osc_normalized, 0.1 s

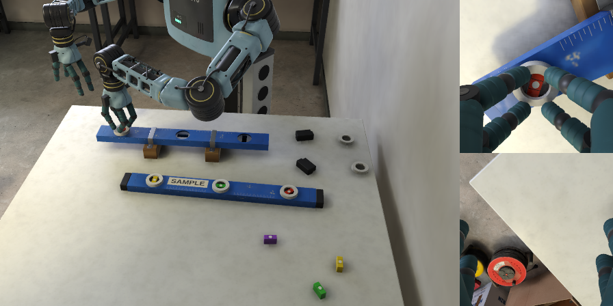R 422 -230 158, 0 0 -100, -6 100 0, 112, tips 19 -66 131, 19 66 131, -19 66 131, -19 -66 131. L 400 -21 88, 0 -1 -100, -17 98 -1, 11, tips 18 14 131, 19 -13 131, -19 -13 130, -19 13 131. Base. Camera 991 1037 929, -55 -55 -63, -71 71 0

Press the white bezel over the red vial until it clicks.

[0.000, 0.000, 0.000, 0.000, 0.000, 0.000, -1.00, 0.000, 0.000, 0.000, 0.000, 0.000, 0.000, 0.000, 0.000, 0.000, 0.000, 0.000, 0.000, -0.002, -0.003, -0.011, 0.000, 0.000, 0.000, 0.74, 0.000, 0.000, 0.000, 0.000, 0.000, 0.000, 0.000, 0.000, 0.000, 0.000, 0.000, 0.000, 0.000, 0.000, 0.000]
